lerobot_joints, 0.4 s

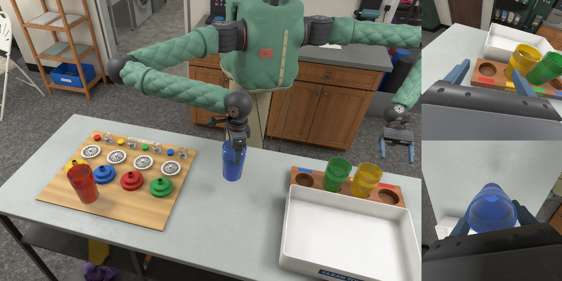R joints 96 61 -90 113 -86 93 -36, 711 -329 237, 0 0 -100, -100 4 0, 84. L joints 96 73 -117 124 -3 -26 -88, 767 318 153, 85 -39 -34, -42 -91 0, 92. Torso joints 739. Base. Camera 1441 -554 987, -73 14 -67, 18 98 1
{"right_j1.pos": 95.6, "right_j2.pos": 61.0, "right_j3.pos": -89.9, "right_j4.pos": 112.6, "right_j5.pos": -86.1, "right_j6.pos": 93.4, "right_j7.pos": -35.7, "right_grip.pos": 77, "left_j1.pos": 96.1, "left_j2.pos": 72.9, "left_j3.pos": -116.7, "left_j4.pos": 123.7, "left_j5.pos": -3.2, "left_j6.pos": -25.9, "left_j7.pos": -88.5, "left_grip.pos": 84, "t1.pos": 739.0, "forward.pos": 0.0, "left.pos": 0.0, "turn_left.pos": 0.0}

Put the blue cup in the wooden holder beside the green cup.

{"right_j1.pos": 96.0, "right_j2.pos": 52.2, "right_j3.pos": -90.7, "right_j4.pos": 113.0, "right_j5.pos": -85.3, "right_j6.pos": 92.1, "right_j7.pos": -27.6, "right_grip.pos": 71, "left_j1.pos": 95.9, "left_j2.pos": 72.9, "left_j3.pos": -116.7, "left_j4.pos": 123.8, "left_j5.pos": -3.4, "left_j6.pos": -25.9, "left_j7.pos": -88.4, "left_grip.pos": 84, "t1.pos": 739.9, "forward.pos": 0.0, "left.pos": 0.1, "turn_left.pos": 0.0}
